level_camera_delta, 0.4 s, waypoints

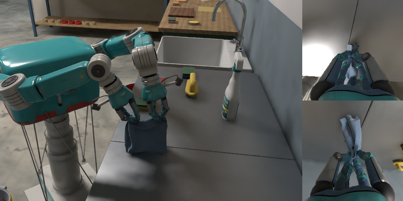R -42 530 792, 51 86 -2, 54 -30 79, 0, tips 0 -6 122, 9 0 123, 0 4 126, -4 0 124. L 43 528 801, 26 96 -13, 74 -29 -60, 0, tips 0 6 123, 8 0 125, 0 -7 123, -8 0 122. Camera 653, 1 50 87, 100 -2 0

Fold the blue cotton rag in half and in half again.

R494540555485504499500t500529474i459500456m500452446r540500450 L495539554492501501500t500467470i457500448m500541455r538500459
